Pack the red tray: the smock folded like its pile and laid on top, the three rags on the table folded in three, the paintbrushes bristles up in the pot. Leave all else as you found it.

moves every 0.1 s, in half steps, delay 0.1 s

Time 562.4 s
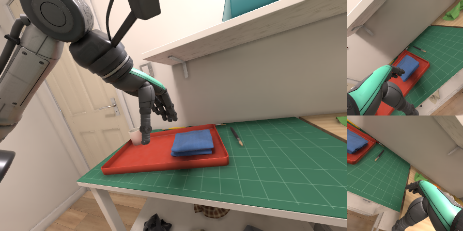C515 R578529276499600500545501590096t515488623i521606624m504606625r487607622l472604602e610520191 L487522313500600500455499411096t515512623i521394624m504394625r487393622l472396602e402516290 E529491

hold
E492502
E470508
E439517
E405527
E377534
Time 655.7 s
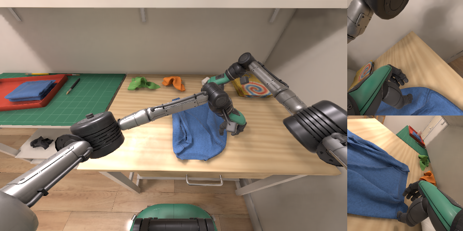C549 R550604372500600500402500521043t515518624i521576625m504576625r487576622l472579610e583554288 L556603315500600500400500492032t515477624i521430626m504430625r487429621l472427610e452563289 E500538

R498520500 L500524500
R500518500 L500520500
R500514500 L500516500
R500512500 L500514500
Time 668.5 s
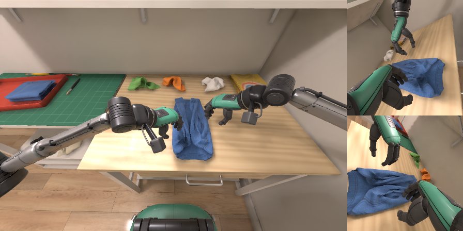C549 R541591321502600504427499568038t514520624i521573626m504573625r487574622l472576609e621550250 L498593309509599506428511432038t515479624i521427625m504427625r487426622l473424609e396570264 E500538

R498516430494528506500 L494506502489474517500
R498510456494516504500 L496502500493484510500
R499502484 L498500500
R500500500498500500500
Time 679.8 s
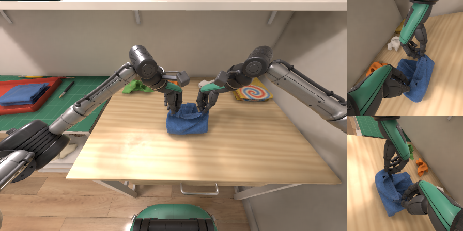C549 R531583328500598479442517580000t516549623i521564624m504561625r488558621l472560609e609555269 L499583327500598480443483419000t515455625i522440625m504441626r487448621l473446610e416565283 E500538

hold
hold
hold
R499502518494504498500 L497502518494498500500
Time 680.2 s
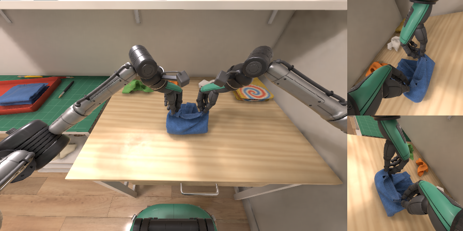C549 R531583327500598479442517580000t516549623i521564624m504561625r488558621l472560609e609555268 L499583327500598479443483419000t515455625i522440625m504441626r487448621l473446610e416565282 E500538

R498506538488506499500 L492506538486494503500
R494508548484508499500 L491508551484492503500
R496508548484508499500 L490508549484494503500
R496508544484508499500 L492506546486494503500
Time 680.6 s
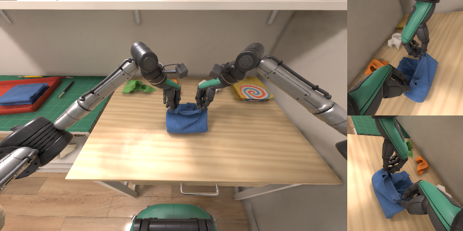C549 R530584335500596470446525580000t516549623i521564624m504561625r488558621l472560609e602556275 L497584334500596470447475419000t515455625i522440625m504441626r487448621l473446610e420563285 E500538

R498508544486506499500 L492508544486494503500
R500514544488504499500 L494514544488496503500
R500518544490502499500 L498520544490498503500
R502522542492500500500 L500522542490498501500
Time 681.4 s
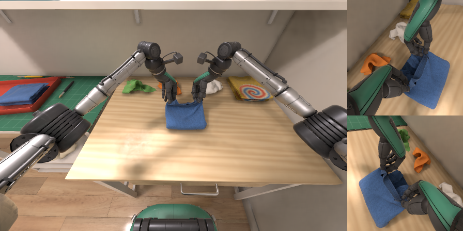C549 R529591352500589454449540577000t516549623i521564624m504561625r488558621l472560609e585554287 L495592352500589454450460423000t515455625i522440625m504441626r487448621l473446610e433557292 E500538

R502532536492500500500 L502530536492500500500
R502532534492500500500 L502532534492500500500
R502530530492502498500 L500530530492500500500
R501518518 L499520518
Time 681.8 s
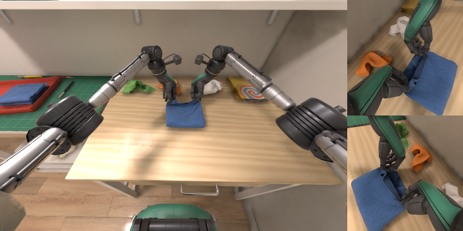C549 R529598359500585448449545573000t516549623i521564624m504561625r488558621l472560609e574553292 L495598359500585448450455426000t515455625i522440625m504441626r487448621l473446610e444553294 E500538

R500506508500500500500
hold
R500498498
hold
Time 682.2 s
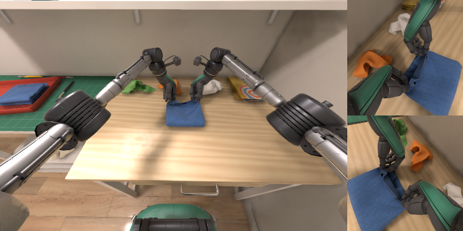C549 R529600361500585447450546573000t516549623i521564624m504561625r488558621l472560609e573552292 L495600361500585447450454427000t515455625i522440625m504441626r487448621l473446610e445552294 E500538

hold
L500500500
hold
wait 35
R500504502 L500506502
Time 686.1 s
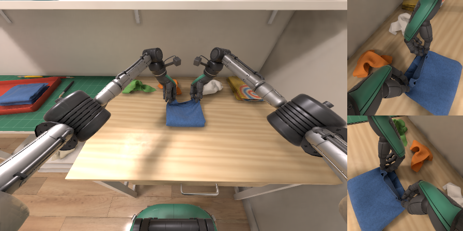C549 R529600361500585447450546573000t516549623i521564624m504561625r488558621l472560609e573552292 L495600361500585447450454426000t515455625i522440625m504441626r487448621l473446610e445552294 E500538

R500510506 L500512506
R498514508 L503514510
R498514508 L503512510
R498514508 L503512510
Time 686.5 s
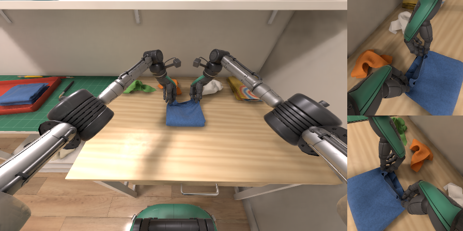C549 R529603362500585447450546573000t516549623i521564624m504561625r488558621l472560609e571552293 L495603363500585447450454427000t515455625i522440625m504441626r487448621l473446610e448551294 E500538

R498512508 L502512508
R500508504
L500502502
hold
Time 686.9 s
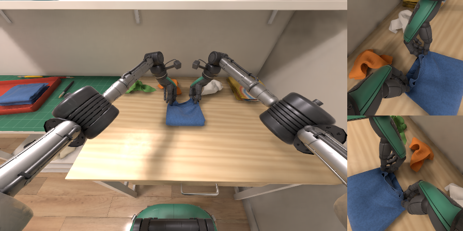C549 R528605363500585447450546573000t516549623i521564624m504561625r488558621l472560609e569552293 L495605364500585447450454427000t515455625i522440625m504441626r487448621l473446610e451549295 E500538

hold
hold
hold
R500498500
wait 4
Rt502519489i500489496m500493497r499501500l500501500 Lt503473487i499515495m501509496r500498501l499498500
Rt501501497i500496499m500500499r499505500l500506500 Lt501493496i499505498m500501498r500491501l500494500
Rt499482501i500503501m500506500r500509500l500508500 Lt500513499i499495499m500492499r500486500l498487500
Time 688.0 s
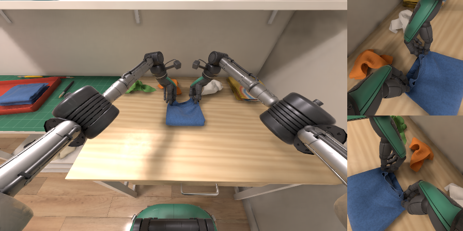C549 R528604364500585447450546573000t516548622i521563624m504561625r487560621l472562609e569552293 L495605364500585447450454426000t516455625i522440626m504441626r487445622l472444610e451549295 E500538

Rt499477502i500506501m500508500r500509500l500509500 Lt500519500i499491500m500490500r501489500l499487500
Rt499476503i500507502m500508501 Lt500522499i500490500m500490500r501491500l500490500
Rt500489501i500503501m500504501r500503500 Lt499513500i500495501m500496500r500495500l501494500
Rt500497500m500501500 Lt499504500
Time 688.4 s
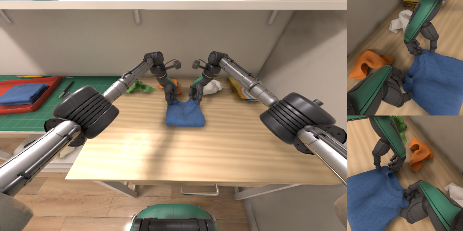C549 R528604364500585447450546573029t515525625i521569626m504569625r487569621l472571609e569552293 L495605364500585447450454426029t515474624i521431625m504431625r488433622l472431610e451549295 E500538

hold
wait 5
L502498498
hold
hold
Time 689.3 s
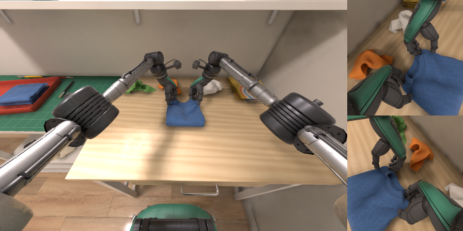C549 R528604364500585447450546573030t515524624i521569626m504569625r487570622l472571609e569552293 L495604364500585447450454426030t515476624i521431626m504431625r487431622l472429610e451549295 E500538

R500496500502500500500i500501499l500501500 L498496500
R500484502510500499500t500499500i500502499m500502500r500502500l500502500 L498484504508500500500t500502500i500499500m500498500r500498500l500498500
R500472504518500499500t500498500i500503500m500503500r500503500l500503500 L500472506518498499500i500498500r500497500
R500468504524502499500t500497500i500503500m500504500r500503500l500504500 L500470504526498499500t500503500i500497500m500497500r500496500l500496500
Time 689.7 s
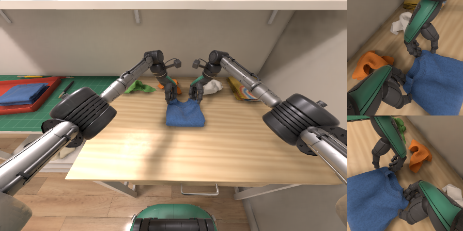C549 R528603364500587451450542575031t515524624i521570625m504570625r487571622l472572609e571553292 L495602365500587451450457425032t515476624i521430626m504430625r487430622l472428610e449550294 E500538

R500470502528504497500t500497500i500503500r500503500e553506477 L500472500528496501500r500498500l500498500
R500474498532506496500t500496500i500504500m500504500r500504500l500504500 L500476498532494500500t500504500i500496500m500496500r500496500l500496500
R500480494534508496500i500503500m500502500r500503500 L502478494534492500500t500502500i500498500m500498500r500498500l500499500e437524487
R498482492534510496500t500495500i500504500m500504500r500504500l500504500 L502482492536490500500t500505500i500495500m500495500r500495500l500495499
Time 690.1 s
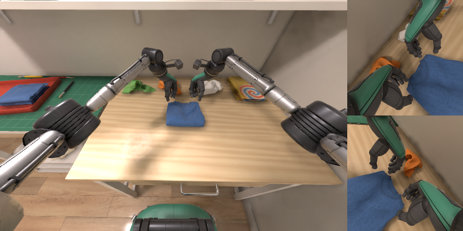C549 R528597365500597474454523586040t515520624i521575625m504575625r487576622l472577609e585555287 L495597366500597474454477414040t514480624i521426626m504426625r487425622l472424610e433558291 E500538

R498484492532508496500 L501484490534492500500
R498488494522504499500 L502490492520496499500
R500496498508502500500 L502494498506498500500
hold
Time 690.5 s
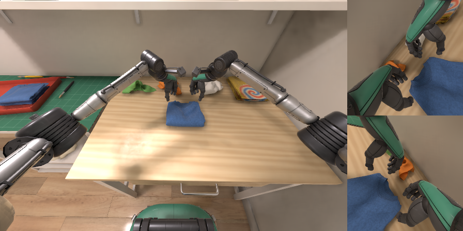C549 R528595365500600490457509590047t515516624i521577625m504578625r487578622l472580609e591557283 L496595365500599490458491410047t514484624i521422626m504422625r487422622l472420609e427561289 E500538

hold
hold
R494514496502494498500t500499500i500501500m500501500r500501500l500501500 L504514496504506502500t501501500i500499500m500499500r500499500l501499500
R490530495506488496500t500498500i500502500m500502500r500502500l500502500 L510530494506512504500t501502500r500498500
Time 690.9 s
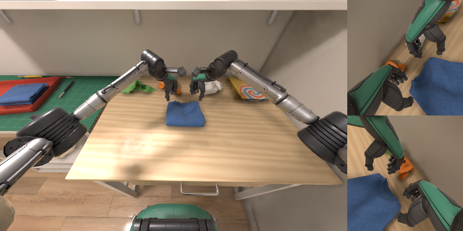C549 R528596365501600490456509590047t515516624i521578625m504578625r487578622l472580609e591557283 L496596365499600491457491410047t515484624i521422626m504422625r487422622l472419609e427561289 E500538

R490538495506486496500 L510540494506512504500m500499500
R494534496504490498500 L508534496504510502500t500501500
R496532498 L504532498502506502500
R498530498502498500500 L502528498
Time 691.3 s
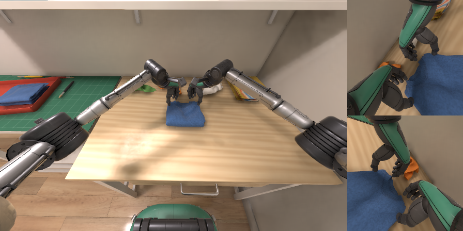C549 R526602364503600493450507586050t515514624i521579625m504580625r487580622l472582609e591560282 L498603364497600493451493413049t515485624i521421626m504421625r487420622l473419609e427563288 E500538

R500526498 L502524498
R500522500 L502522498
R500520500 L500520500
R500516500 L500518500
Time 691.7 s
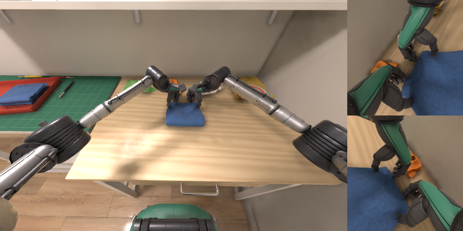C549 R526608364503600494450507586050t515514624i521579625m504580625r487580622l472582609e590562281 L498608364496600493450492413049t515485624i521421626m504421625r487420622l473419609e428565287 E500538

R500514500 L500516500
R500514500 L500514500i500499500
Rt500501500 L498512500500500500500
R500508500 L498512500
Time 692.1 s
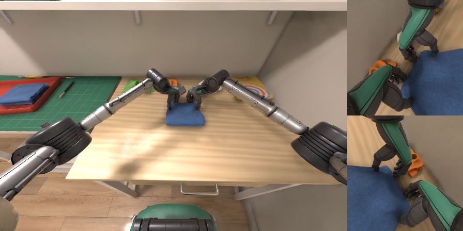C549 R526610364503600494450507586051t515514624i521579625m504580625r487580622l472582609e590563281 L498610365497600494450494413049t515486624i521422625m504421625r487420622l473419609e428567287 E500538

hold
Li501498500m500499500
Li501497500
Rt501504500i500497500m500497500r500497500l501497500 Lt500497500i500503500m500503500r500503500l500505500
Rt500505500i500495500m500495500r500495500l501495500 Lt500495500i500505500m500505500r500505500l500507500
Rr500495500 Lr500505500
Ri500496500m500495500r500495500l500496500 Lt500495500i500504500m500505500r500505500l500506500
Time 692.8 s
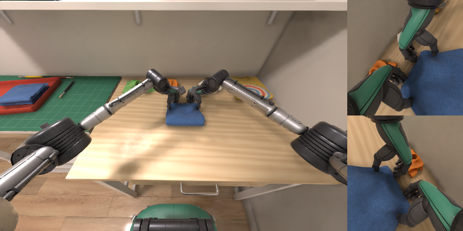C549 R526610364503600494450507586048t515514624i521577625m504577625r487577622l473579609e590563281 L498610365497600495450494413046t515485624i521423625m504424625r487423622l473423609e428567287 E500538

Rt501505500i500496500m500495500r500495500l500496500 Lt500495500i500504500m500505500r500505500l500506500
Ri500496500m500495500r500495500l500496500 Li500504500r500505500l500506500
Rt501500500i500496500m500495500r500495500l500496500 Lt500495500i500504500m500505500r500505500l500505500
Ri500496500m500495500r500495500l500496500 Lt500495500i500504500m500505500r500505500l500505500
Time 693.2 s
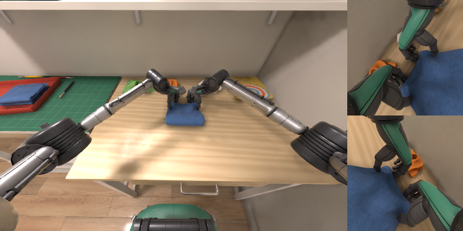C549 R526610364503600494450507586042t515515624i521572625m504571625r487571622l473574609e590563281 L498610365497600495450494413038t515481625i521427625m504429625r487429622l473430609e428567287 E500538

Ri500496500m500495500r500495500l500496500 Lt500494499m500505500r500505500l500504500
Ri500495500m500495500r500495500l500495500 Lt500494499i500504500m500505500r500505500l500504500
Ri500495500m500495500r500495500l500495500 Lt500494500m500505500r500505500l500504500
Ri500495500m500495500r500495500l500495500 Lt500495500i500503500m500505500r500505500l500504500
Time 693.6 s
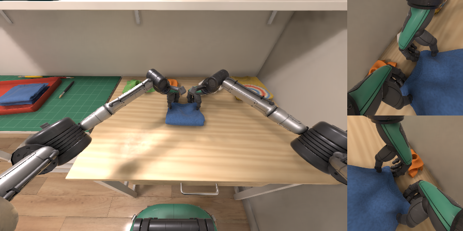C549 R526610364503600494450507586037t515514624i521567625m504564625r487564622l473568609e590563281 L498610364497600495450494413029t515477624i521431625m504435625r487436622l473437609e428567287 E500538

Ri500495500m500495500r500495500l500495500 Lt500495500i500503500m500505500r500505500l500504500
Ri500494500m500495500r500495500l500495500 Lt500493500i500503501m500506500r500505500l500504500
Ri500494500m500495500r500495500l500495500 Li500503501m500506500r500506500l500504500
Ri500493499m500495500r500495500l500495500 Lt500493499i500504500m500506499r500506500l500504500
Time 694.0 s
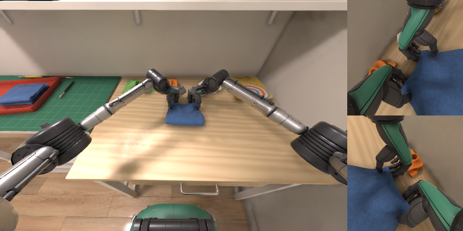C549 R526610364503600494450507586032t515514624i521562626m504558625r487558622l472561609e590563281 L498610364497600495450494413022t515473625i521434625m504441626r487442622l472442609e428567287 E500538

Ri500493499m500495500r500495500l500494500 Lt500492499i500506500m500507499r500506500l500504500
Ri500493500m500495500r500495500l500494500 Lt500492499i500506499m500507499r500506500l500504500
Ri500494500m500495500r500494500l500494500 Lt500498500i500506500r500506500l500504500
Ri500492499m500494499r500495500l500494500 Li500506500m500507499l500505500
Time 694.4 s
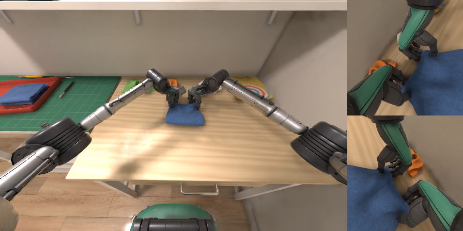C549 R526610364503600494450507586027t515513624i521557626m504553626r487552622l472555610e590563281 L498610364497600495450494413014t515470625i521438626m504446626r487449622l472446609e428567287 E500538

Ri500491498 Lm501507499
Rt500507500i500493498m500499499 Li500507499
Rt501520498i499491497m500497499 Lt501488497m501504498
Rt502532494i498486494m501494497 Lt502476493i499511496m500507496
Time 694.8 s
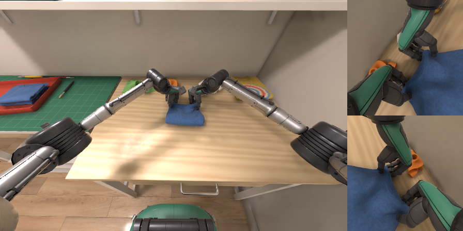C549 R526610364503600494450507586021t515513624i522551626m504548625r487547622l472549610e590563281 L498610364497600495450494413012t515472625i522442626m504450627r487453622l472451609e428567287 E500538

Rt504538489i497482492m501491496 Lt504465487i498516493m501510494
Rt503532489i497482491m501492496 Lt504465485i498517492m501511494
Rt503532489i496481491
hold
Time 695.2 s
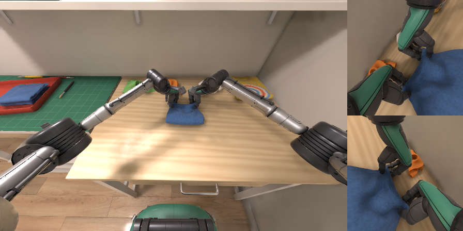C549 R526610364503600494450507586007t515526624i522549625m505547625r487547622l472549610e590563281 L498610364497600494450493414005t515467625i520444625m504449626r487453622l472451609e428567287 E500538

Rt503532488 Li500517493m502512494
Rt503533488 Lt504467486i500518493
hold
hold
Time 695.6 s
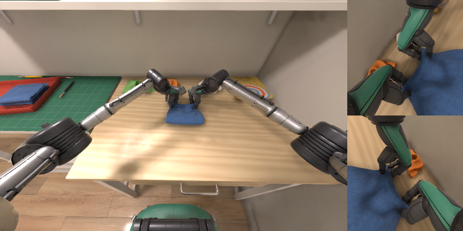C549 R526610364503600494450507586007t515526624i522548625m506547625r487547622l472549610e590563281 L498610364497600494450493414005t516467624i522444626m505449627r487453622l472451609e428567287 E500538

Lt503466485m499513493
R504506500 L498508500
R504496500 L498498498500500500500
R504484498502500500500 L496484498502500500500
R504474496504500502500e516488497 L496474498504500498500
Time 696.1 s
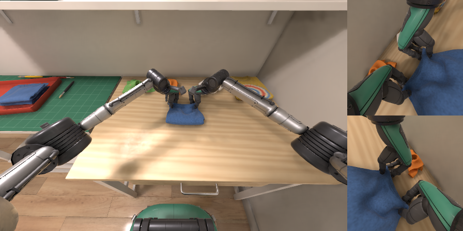C549 R526609364503600494450507586006t515527624i522549625m507547625r487547622l472549610e591563280 L498609364497600494450494414005t517466625i522444626m508448627r487453622l472451609e427567286 E500538

R504468494504500502500 L496468496
R504468494504500502500 L496470494502500498500e486488503
R502468496 L498468496504500498500
R502468496502500502500 L498470496
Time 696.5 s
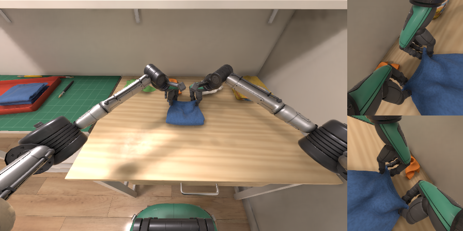C549 R526604363502600497450504586006t515527624i522549625m507547625r487547622l472549610e593561280 L498604363498600496450496413005t517466625i522444626m508448627r487453622l472451609e425565286 E500538

R504468496504500502500 L496470496502500498500
R504468496504500502500 L496470496502500498500
R504470498 L498472496504500498500
R502482498 L498482498
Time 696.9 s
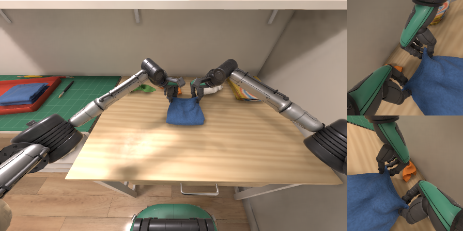C549 R526597362500600499450501587006t515527624i522549625m507547626r487547622l472549610e595559279 L497597362500600499450499413005t517466625i522444626m508448627r487453622l472451609e423564286 E500538

L498492500
R502498500
hold
hold
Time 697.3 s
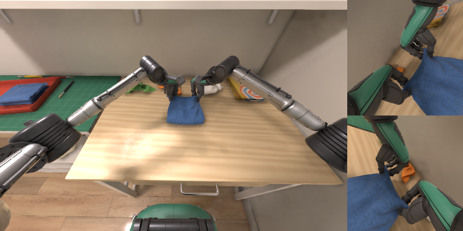C549 R526595362500600499450501587006t515527624i522549625m507547626r487547622l472549610e595559279 L498595362500600500450500413005t517466625i522444626m508448627r487453622l472451609e423563286 E500538

hold
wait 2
R501484488506500500500 L497484488506500500500
R501468478512500499500 L497468478510500499500
R501458472514500499500 L497458472514500499500
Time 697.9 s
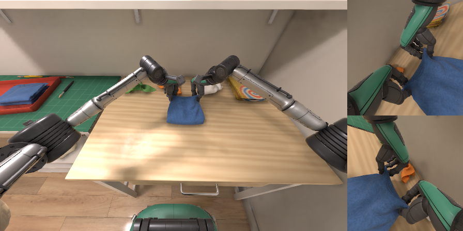C549 R526594361500600501450500587006t515527624i522549625m507547626r487547622l472549610e596558279 L498594361500600501450501413005t517466625i522444626m508448627r487453622l472451609e422563286 E500538

R501458472514500499500 L497458472514500501500
R501460472514500499500 L495462474514498501500
R503460472514500499500 L497462474512500499500
R503460474514498499500 L497462474512500499500
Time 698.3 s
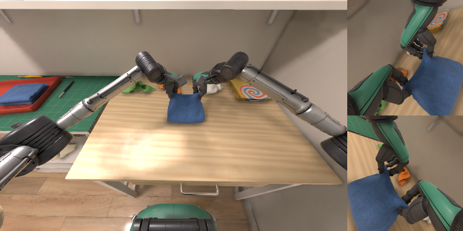C549 R527586356500599511450490586006t516527624i522549625m507548626r487547622l472549610e601557275 L497585356500599512450510414005t517466625i522444626m508448627r487453622l472451609e417563284 E500538

R501460474512498499500 L497460474514500499500
R501460474514500499500 L497458474514500499500
R501458474514500499500 L497458476514500499500
R501458476516500499500e519484485 L497458476516500499500e484488499
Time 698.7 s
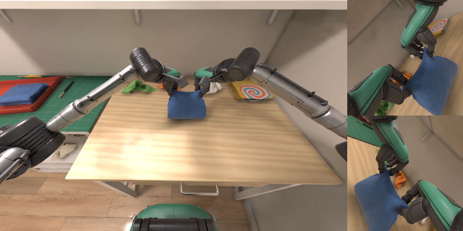C549 R527576351500597523450480584006t516528624i522550625m507548626r487547622l472549610e607555271 L498576350500597523450520416005t517465625i522444626m508448628r487453622l472451609e413562283 E500538

R501456476516500499500 L497458478516500501500e484486499
R501458476516500499500 L497458478516500501500
R501456478516500499500 L497458478516500499500
R501458478514500499500m498490494 L497458478516500499500
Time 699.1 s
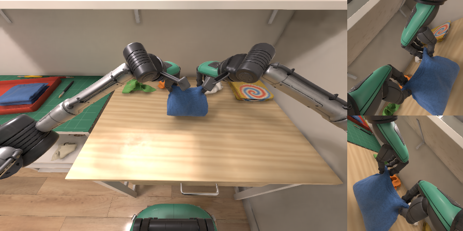C549 R527567346499594534450470581006t516528624i522550626m507548626r487547622l472549610e610553268 L497567346500594534450529419005t517465624i522443626m508447628r487453622l472451609e410560282 E500538

R501458478516500497500 L497458478516500499500
R501458476516500497500 L497458478516500499500
R501460478516500499500t503532488 L497460478514498499500
R501472486 L497474486510498499500
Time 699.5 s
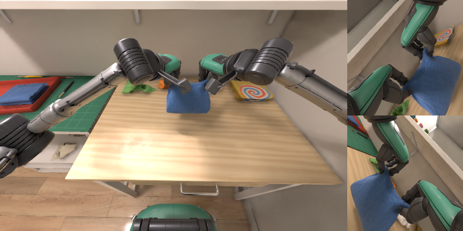C549 R527559342500590544450462578005t515529624i523550626m503547625r487547622l472549610e613551265 L497559342500590544450539422005t517465624i522443626m508447628r487453622l472451609e409559282 E500538

hold
hold
hold
L498498500
